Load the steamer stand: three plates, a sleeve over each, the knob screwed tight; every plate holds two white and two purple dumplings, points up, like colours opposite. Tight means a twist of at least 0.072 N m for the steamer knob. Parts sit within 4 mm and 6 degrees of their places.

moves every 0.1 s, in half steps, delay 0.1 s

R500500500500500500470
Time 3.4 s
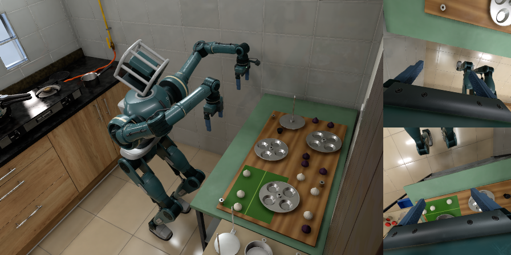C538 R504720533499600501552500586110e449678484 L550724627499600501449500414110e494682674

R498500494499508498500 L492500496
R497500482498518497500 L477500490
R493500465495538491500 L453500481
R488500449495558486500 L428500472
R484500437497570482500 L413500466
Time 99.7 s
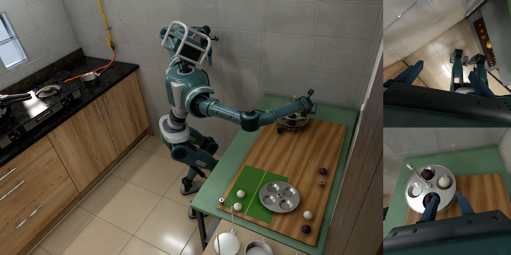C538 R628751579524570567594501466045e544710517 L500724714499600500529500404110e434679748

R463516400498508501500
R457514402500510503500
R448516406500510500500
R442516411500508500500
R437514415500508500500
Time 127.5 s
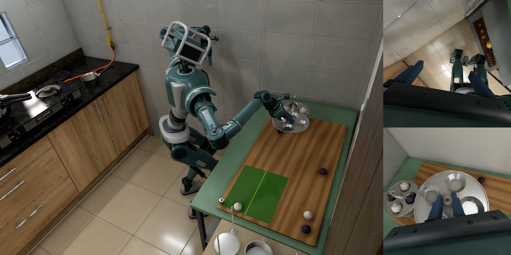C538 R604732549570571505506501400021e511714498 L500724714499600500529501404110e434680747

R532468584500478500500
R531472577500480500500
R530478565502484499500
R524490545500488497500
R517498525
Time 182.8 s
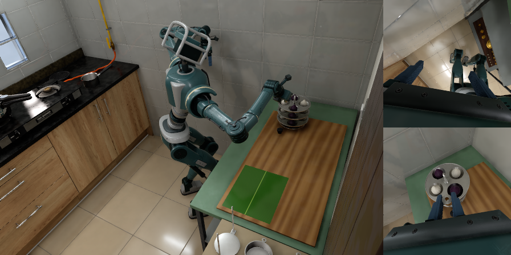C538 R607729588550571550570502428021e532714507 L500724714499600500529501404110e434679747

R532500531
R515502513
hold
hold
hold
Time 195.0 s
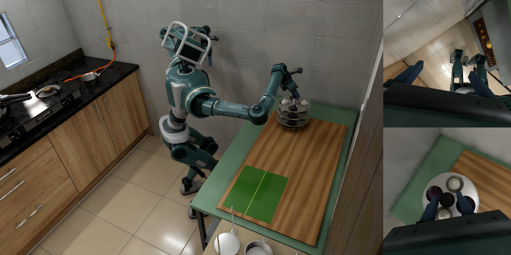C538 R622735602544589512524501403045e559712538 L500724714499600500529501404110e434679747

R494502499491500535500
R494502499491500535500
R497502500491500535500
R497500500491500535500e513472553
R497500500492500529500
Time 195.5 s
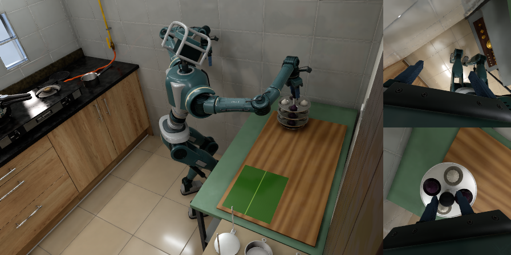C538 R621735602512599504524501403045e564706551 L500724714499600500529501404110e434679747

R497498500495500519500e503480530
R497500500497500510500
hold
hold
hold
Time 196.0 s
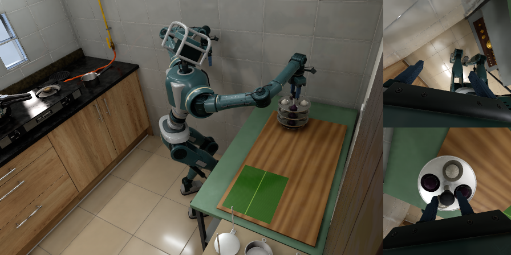C538 R620735602499600500524501403045e565703556 L500724714499600500529501404110e434679747

hold
R502500499500460500497e499486498
R502500499500418500500
R500500500500404500500
R500502500500402500500
R500500500500402500500
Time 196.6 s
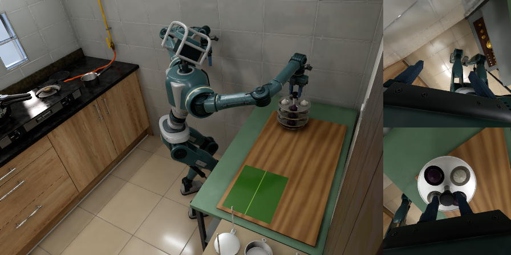C538 R620735602499600500580501440042e565702556 L500724714499600500529500404110e434679747

R500500500500410500497
R500500500500450500500
R500500500500498500497
R500500500500548500500
R500500500500584500497
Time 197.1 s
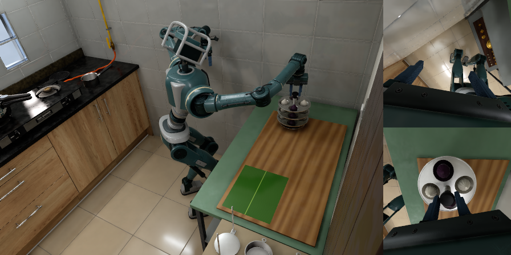C538 R620735602499600500592501462036e565702556 L500724714499600500529500404110e434679747

R500500500500598500500
R500500500500600500497
R500500500500600500500
R500500500500600500497
R500500500500602500500e500496500
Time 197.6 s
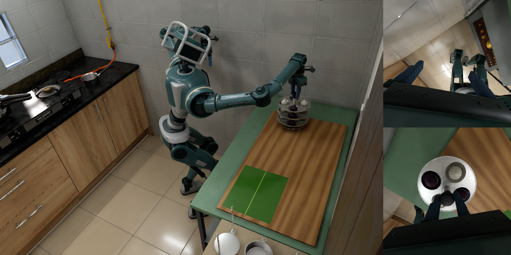C538 R620735602499600500532501405033e565702556 L500724714499600500529500404110e434679747

R500500500500602500500
R500500500500600500500
R502500499500600500500
R502500499500600500500
R502500499500600500500
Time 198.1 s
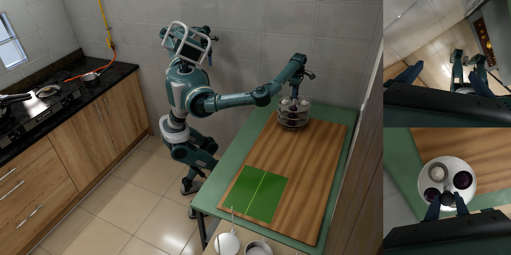C538 R620735602499600500433500426033e565702556 L500724714499600500529500404110e434679747

R502500499500602500500
R500500497500602500500
R499500498500600500500e498492497
R499500498500600500500
R499500498500600500500
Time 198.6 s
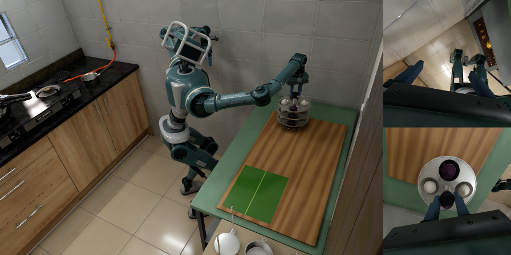C538 R620735602499600501400499504033e565701556 L500724714499600500529500404110e434679747

R499500498498594501500
R499500498498558501500
R499500498500520500500
hold
hold
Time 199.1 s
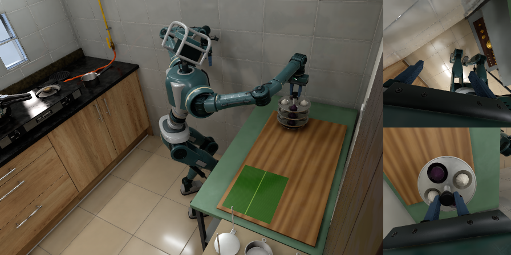C538 R621735602499600501417499556033e565701556 L500724714499600500529501404110e434679747

R499500498498498501507
hold
R499500498500500500500
hold
R500500500500492500500
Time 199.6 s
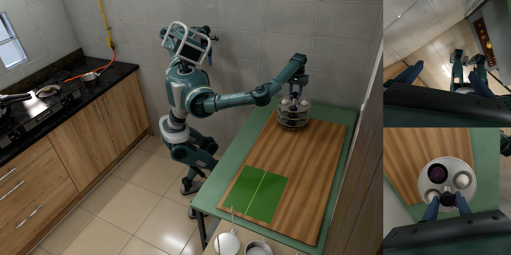C538 R620735601499600501417499556040e565701556 L500724714499600500529501404110e434679747

R500500500500454500500
R500500500500412500500
R500500500500396500500
R500500500500394500500
R500500500500392500500
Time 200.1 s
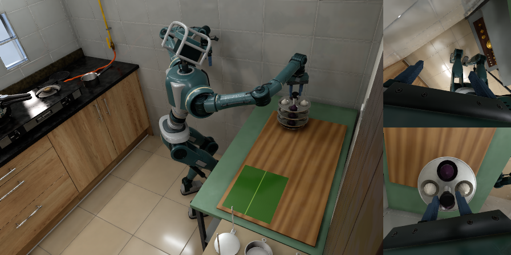C538 R620735601499600501401499484040e565701556 L500724714499600500529501404110e434679747

R500500500500392500500
R500500500500392500500
R500500500500392500500
R501500502500392500500
R501500502502392499500
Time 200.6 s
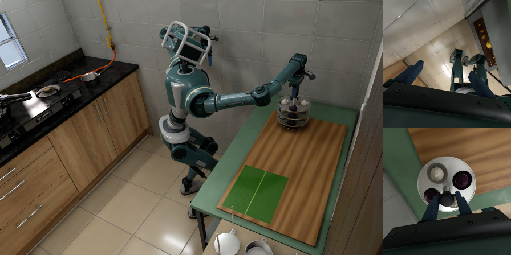C538 R620735601499600500464500407040e565701556 L500724714499600500529501404110e434679747

R500500500502392499500
R499500498500392500500
R500500500500392500500
R500500500500394500500
R500500500500394500500
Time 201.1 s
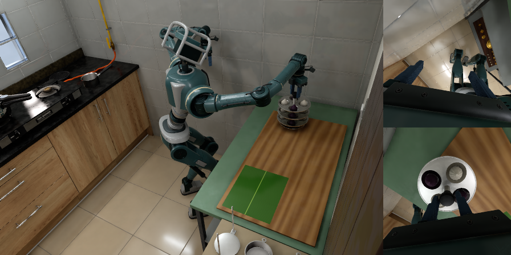C538 R620735601499600501561501421040e565702556 L500724714499600500529500404110e434679747

R500500500500392500500
R500500500500392500500
R500500500500392500500
R500500500500392500500
R500500500500392500500
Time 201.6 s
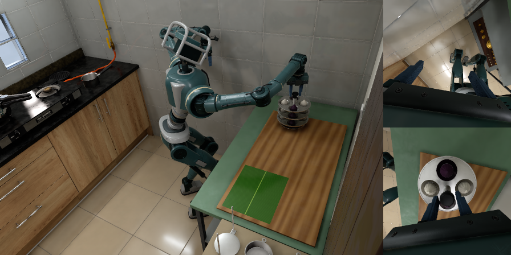C538 R620735601499600500599501512040e565702556 L500724714499600500529501404110e434679747

R500500500500392500500
R500502500500392500500
R500502500500392500500
R500500500500394500500
R500498500500394500500
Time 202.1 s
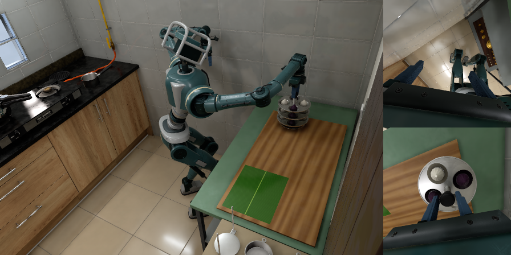C538 R620735602499600500540500591040e565702556 L500724714499600500529501404110e434679747

R500500500500392500500
R500500500500392500500
R500500500500400500497
R500500500500444500500
R500500500500496500497
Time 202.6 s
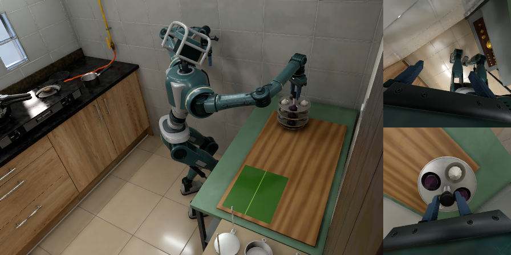C538 R620735602499600501457499590037e565702556 L500724714499600500529501404110e434679747

R500500500500550500497
R500500500500590500497
R500500500500604500497
R500500500500606500500
R500500500500606500497
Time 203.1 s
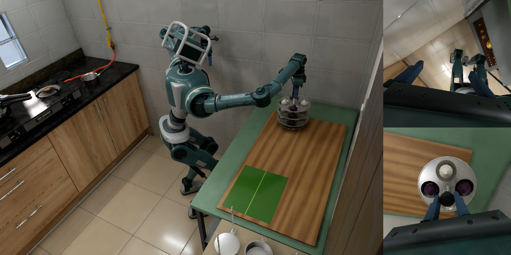C538 R620735602500600501521500598033e565703556 L500724714499600500529500404110e434679747

R500500500500608500500
R500500500500608500500e500492500
R499500498500606500500
R499500498500606500500
R499500498501606502500
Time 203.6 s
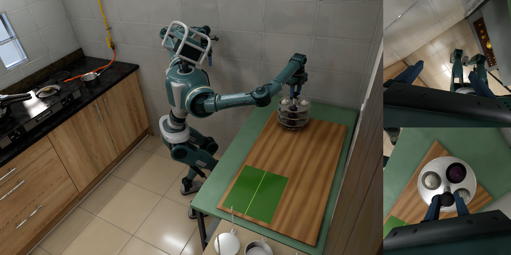C538 R620735602500600500597500523033e565702556 L500724714499600500529500404110e434679747

R499500498500606500500
R499500498500608500500
R499500498498608501500
R499500498500606500500
R499500498500606500500
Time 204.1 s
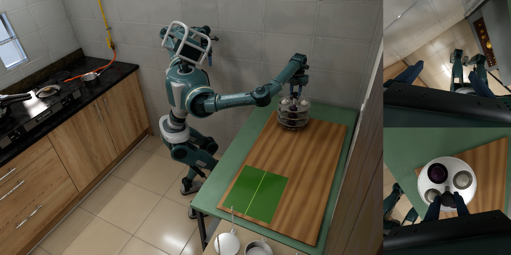C538 R621735602500600501570501429033e565702556 L500724714499600500529500404110e434679747

R499500498500606500500
R499500498500606503500
R499500498501608502500
R497500500500608500500
R497500500500606500500
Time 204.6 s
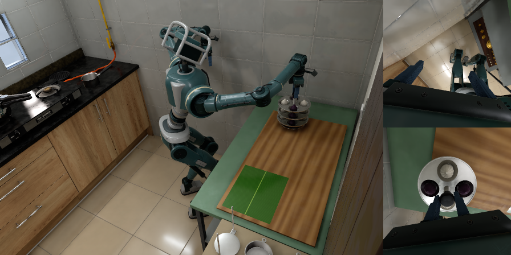C538 R621735602499600501475500403033e565702556 L500724714499600500529501404110e434679747

R497500500500606500500e499494498
R499500498500606500500
R500500500501606502500
R498500501501608502500
R498500501500608500500
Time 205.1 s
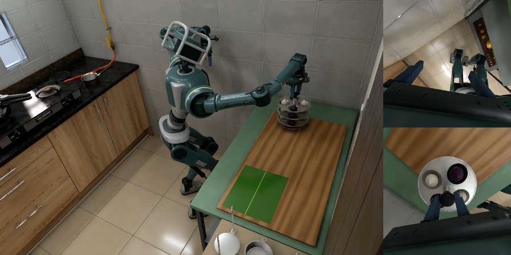C538 R620736601499600501404500470033e565701555 L500724714499600500529501404110e434679747

R500500500498606501500
R500500500500606500500
R500500500500598500500
R500500500500560500500
R500500500500522500500
